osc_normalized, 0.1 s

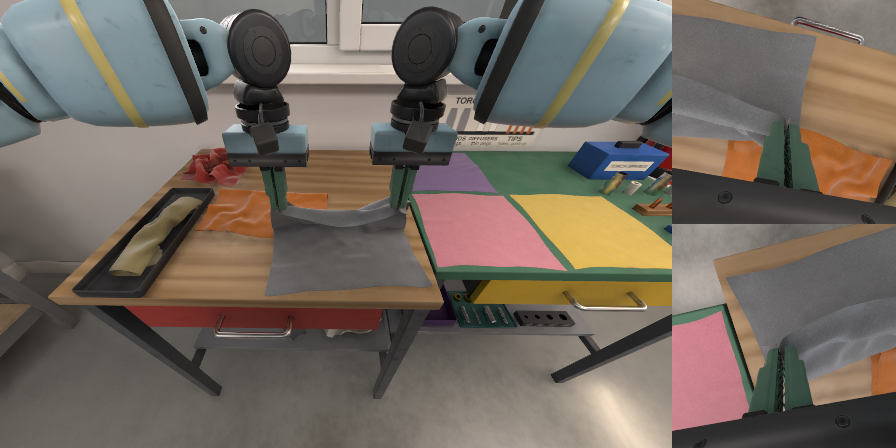R 572 -108 913, -6 1 -100, 0 100 1, 4. L 570 98 911, -7 1 -100, -1 100 1, 3. Base. Head 0 42. Camera 246 0 1149, 74 0 -67, 0 -100 0

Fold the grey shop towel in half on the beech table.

[-0.035, -0.008, -0.029, 0.001, 0.011, 0.009, 0.88, -0.042, -0.011, -0.033, 0.000, 0.000, 0.000, 0.90, 0.000, 0.000, 0.000, 0.000, 0.000]
